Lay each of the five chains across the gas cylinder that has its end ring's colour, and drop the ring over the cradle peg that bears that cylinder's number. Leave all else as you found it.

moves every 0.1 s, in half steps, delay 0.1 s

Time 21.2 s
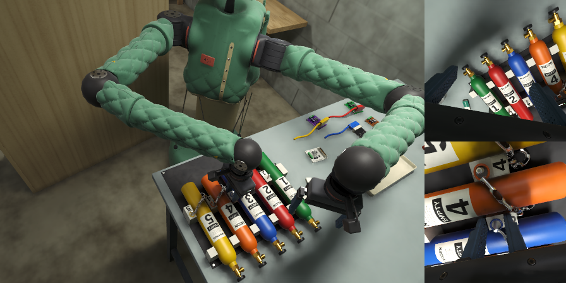C549 R536695365500600500450500587027e426644428 L580654329500600500404500527110e666624419

R500446528500498500500
R501450555500494500500
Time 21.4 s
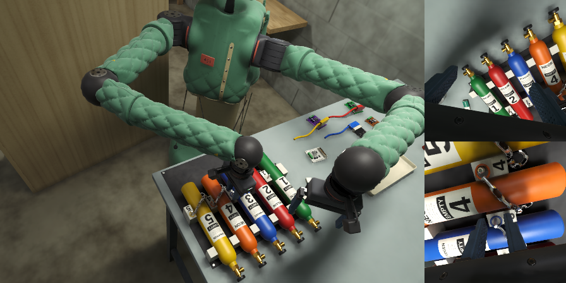C549 R536691365500600500450500587027e426642429 L580654329500600500404500527110e666624419

R504468578500492500500
R505490594500492500500e478500508
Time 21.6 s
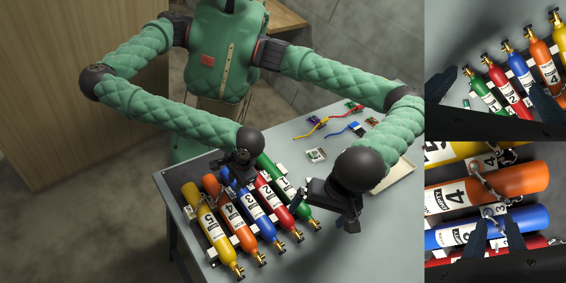C549 R536686371500600500448500586027e424639430 L580654329500600500404500527110e666624419

R506502602500490500500
R505504605500490500500
